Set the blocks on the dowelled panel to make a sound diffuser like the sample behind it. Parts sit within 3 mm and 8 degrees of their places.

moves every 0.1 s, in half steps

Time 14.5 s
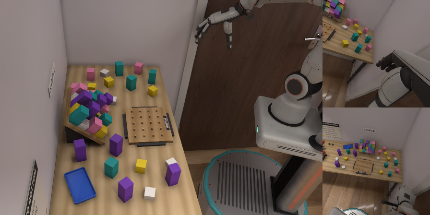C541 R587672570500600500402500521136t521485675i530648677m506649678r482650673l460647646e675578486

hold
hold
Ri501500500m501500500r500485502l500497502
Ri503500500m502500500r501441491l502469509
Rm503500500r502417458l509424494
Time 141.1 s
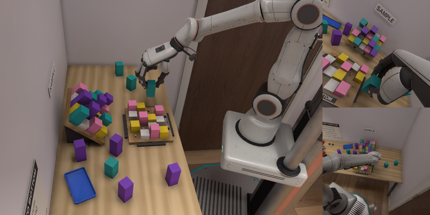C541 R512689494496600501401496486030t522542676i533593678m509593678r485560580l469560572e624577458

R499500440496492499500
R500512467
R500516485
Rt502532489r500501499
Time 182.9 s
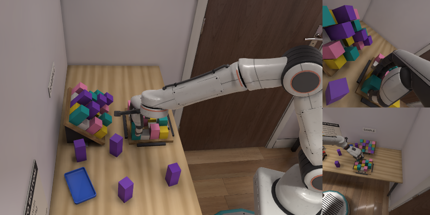C541 R500707447498600506482494598042t521534676i533597678m509597678r486560580l469559573e597591390

R502476499t500498500i500503500m500503500r501498508l500498508
R502456499r500499506l501498506
R497442497500504500500r499499505l501500504
R494444491498510501500r499500503l501500502
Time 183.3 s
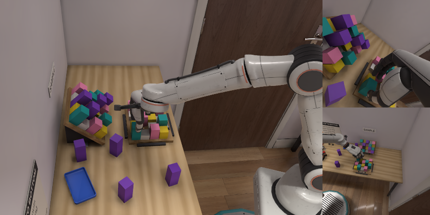C541 R500699446498600506483494598046t521533676i533600678m509600678r486557589l469556581e600589389

R485458483498518501500r500500503l501500502
R477476477499526498500r500500503l501499503
R472490470499532498500r500500503
R471498468498536501500
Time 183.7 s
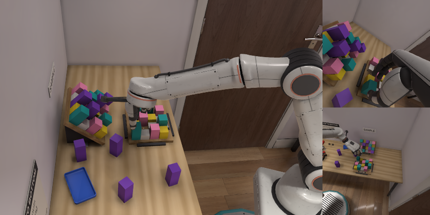C541 R495693442499600505502495600046t521533676i533600678m509600678r486556593l470556584e594592388

R471500468498536501500
R471502468498536499500
R471504468498534499500
R472506470498534499500
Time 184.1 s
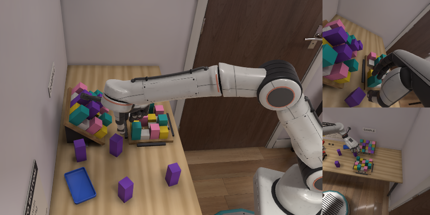C541 R488693434500600504529496596046t521533676i533600678m509600678r486557594l470556584e582602387

R474508470498534501500
R476512471498530501500
R482518480500522500500
R489520488499514498500
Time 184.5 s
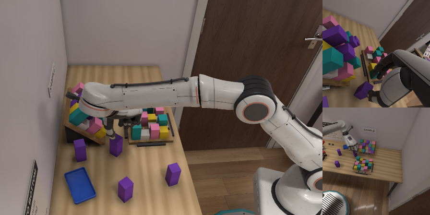C541 R483696428501600503549497587046t521533676i533600678m509600678r486557594l470556584e571614386

R497514495
hold
hold
hold
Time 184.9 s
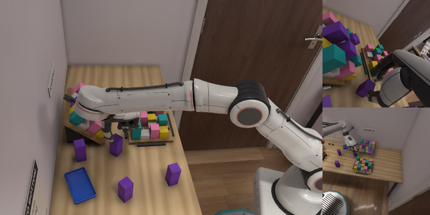C541 R482698428502600503551497586046t521533676i533600678m509600678r486557594l470556584e570616386

hold
hold
R502512501
R502526501
R502530499
